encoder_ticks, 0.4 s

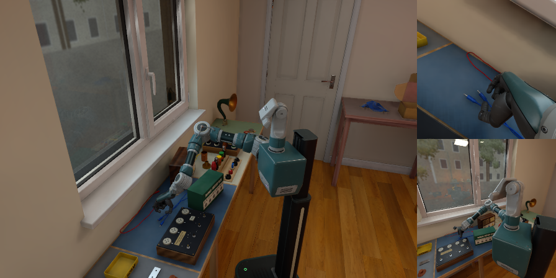R joints 100 32 -124 99 -131 55 -64, 623 -87 45, 9 20 -98, 91 -41 0, 12, tips 17 28 106, 17 66 108, 7 43 74, -10 40 66, -21 39 60. Torso joints 626. Base. Camera 613 1136 1084, -17 -88 -45, -98 20 -1
3190,2417,636,3170,563,2677,1317,12,17,28,106,17,66,108,7,43,74,-10,40,66,-21,39,60,626,0,0,2048

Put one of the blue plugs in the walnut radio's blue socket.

3178,2399,639,3151,562,2675,1320,12,18,28,106,17,65,107,7,43,74,-10,40,66,-21,39,60,626,0,0,2048
